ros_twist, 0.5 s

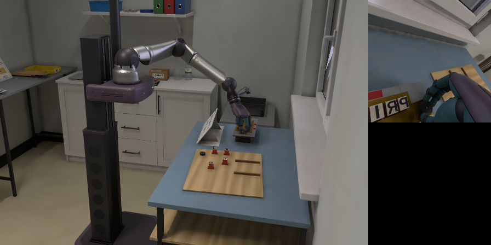R 615 130 79, 0 0 -100, 68 -73 0, 18, tips 14 31 124, 24 64 125, 6 64 125, -10 43 56, -22 42 50. Base. Camera 751 -1660 750, -22 91 -34, 97 24 1

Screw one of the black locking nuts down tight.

twist: {linear: {x: 0.001, y: 0.000, z: 0.002}, angular: {x: 0.00, y: 0.00, z: 0.31}}
gripper: {position: 0.023}
thumb: {thumb_x: -0.008, thumb_y: -0.038, thumb_z: 0.010}
index: {index_x: 0.002, index_y: 0.023, index_z: 0.004}
middle: {middle_x: 0.000, middle_y: 0.021, middle_z: 0.006}
ring: {ring_x: 0.000, ring_y: 0.000, ring_z: 0.000}
little: {little_x: 0.000, little_y: 0.000, little_z: 0.000}
cmd_vel: {linear: {x: 0.000, y: 0.000}, angular: {z: 0.000}}
